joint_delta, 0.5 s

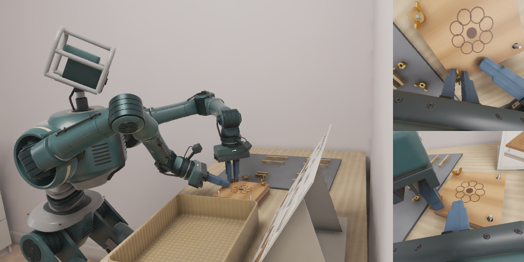R joints 115 -5 -126 112 -151 65 126, 471 109 48, 82 35 -46, 40 -92 0, 0. L joints 100 37 -98 94 -81 89 7, 481 162 46, -2 1 -100, -76 -65 1, 12. Torso joints 246. Base. Camera 871 -953 493, -41 89 -22, 91 40 -9

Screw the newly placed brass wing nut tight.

R489497491491518477490500 L495500507494499504172488 T499 B500500500
